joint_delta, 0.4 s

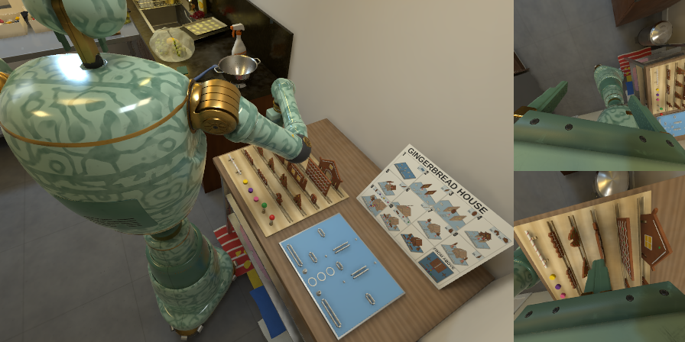R joints 16 46 -12 94 90 -122 23, 397 -426 160, 0 0 -100, 51 -86 0, 0. L joints 137 50 -110 117 159 -112 99, 347 223 520, 0 0 -100, 0 -100 0, 110. Torso joints 532. Base. Camera -477 -337 942, 64 0 -77, 4 -100 3

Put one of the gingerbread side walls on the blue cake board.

R489475499458439554443518
